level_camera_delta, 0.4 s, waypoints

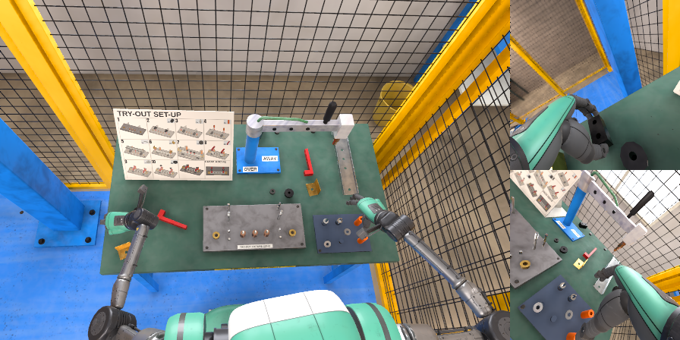R 442 1146 401, 0 100 0, -30 0 96, 96, tips 15 -12 123, 23 106 124, 6 106 125, -10 40 66, -21 39 59. L -390 1308 418, -14 97 18, 99 14 4, 50, tips 15 -13 125, 24 -79 125, 6 -78 125, -10 -40 62, -21 -40 56. Base. Camera 1336, 7 89 44, 100 -8 0

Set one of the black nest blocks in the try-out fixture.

R500500500500500500500t500500500i499500500m500500500r500500500l501500500 L506489499499499500485t502467492i499518497m500518495r500499495l500499497 B500500500
